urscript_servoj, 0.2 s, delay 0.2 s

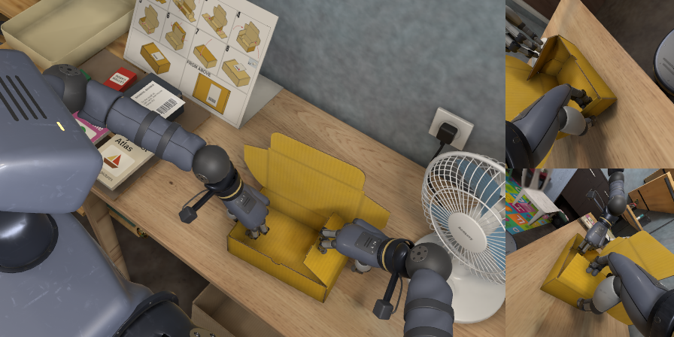R joints 37 50 -49 89 109 -62 -86, 496 -185 107, 15 27 -95, -11 96 26, 55, tips 15 11 124, 23 80 125, 6 82 125, -10 40 66, -21 39 60. L joints 62 29 -96 99 52 -52 -8, 462 40 34, 18 28 -94, -15 95 26, 11, tips 15 -41 122, 24 -68 124, 5 -67 124, -10 -43 56, -22 -42 51. Torso joints 736. Base. Camera -30 -393 1116, 46 38 -80, 64 -77 1
servoj([0.6404, 0.8696, -0.8568, 1.5494, 1.8992, -1.0811, -1.4973]) # right
rq_move(109) # right
set_thumb([0.015, 0.011, 0.124]) # right
set_index([0.023, 0.080, 0.125]) # right
set_middle([0.006, 0.082, 0.125]) # right
set_ring([-0.010, 0.040, 0.066]) # right
set_little([-0.021, 0.039, 0.060]) # right
servoj([1.0847, 0.5106, -1.6761, 1.7309, 0.9147, -0.9138, -0.1347]) # left
rq_move(225) # left
set_thumb([0.015, -0.041, 0.122]) # left
set_index([0.024, -0.068, 0.124]) # left
set_middle([0.005, -0.067, 0.124]) # left
set_ring([-0.010, -0.043, 0.056]) # left
set_little([-0.022, -0.042, 0.051]) # left
set_torso([0.736])
set_base([0.000, 0.000, 0.0000])

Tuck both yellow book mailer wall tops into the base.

servoj([0.6807, 0.7890, -0.9591, 1.4910, 1.7912, -1.0730, -1.5100]) # right
rq_move(105) # right
set_thumb([0.015, 0.012, 0.124]) # right
set_index([0.023, 0.083, 0.125]) # right
set_little([-0.021, 0.039, 0.059]) # right
servoj([1.0850, 0.5067, -1.6779, 1.7242, 0.9215, -0.9141, -0.1409]) # left
rq_move(254) # left
set_thumb([0.017, -0.069, 0.108]) # left
set_index([0.022, -0.051, 0.119]) # left
set_middle([0.005, -0.052, 0.117]) # left
set_ring([-0.010, -0.042, 0.056]) # left
set_little([-0.021, -0.042, 0.051]) # left
set_base([0.000, 0.000, -0.0001])
